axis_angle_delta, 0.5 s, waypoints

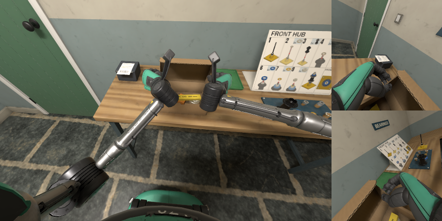R 589 -150 174, 85 24 -47, 27 -96 0, 0, tips 17 40 124, 23 55 125, 7 53 125, -10 43 56, -22 42 51. L 595 73 176, 84 -27 -47, -31 -95 0, 0, tips 16 -39 124, 23 -54 125, 6 -52 125, -10 -42 56, -22 -42 51. Base. Head 5 45. Camera 134 6 507, 61 6 -79, 8 -100 -1

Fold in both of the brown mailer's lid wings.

right position: -3.5 0.4 -4.6; rotation: 0.24 -0.97 -0.06 9.8; thumb: -0.2 1.6 -0.6; index: -0.2 -0.8 -0.3; middle: -0.1 -0.7 -0.3; ring: 0.0 0.0 0.0; little: 0.0 0.0 0.0
left position: -3.3 -0.2 -4.3; rotation: -0.29 -0.95 0.10 10.0; thumb: 0.1 -1.6 -0.6; index: -0.2 0.9 -0.3; middle: -0.1 0.7 -0.3; ring: 0.0 0.0 0.0; little: 0.0 0.0 0.0
base: 0.0 0.0 0.0
head: 0.0 -0.1
